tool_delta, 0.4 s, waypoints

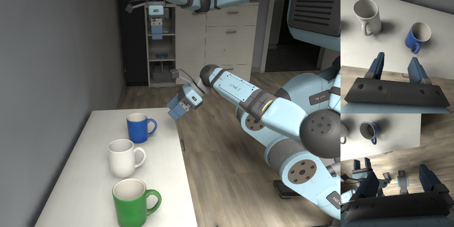R -54 131 1029, 0 100 0, -7 0 100, 94. L 5 357 810, -73 68 -6, -8 0 100, 57. Camera 508, -1 41 91, 100 2 0

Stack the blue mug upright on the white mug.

R500500500 L473578553500505500493
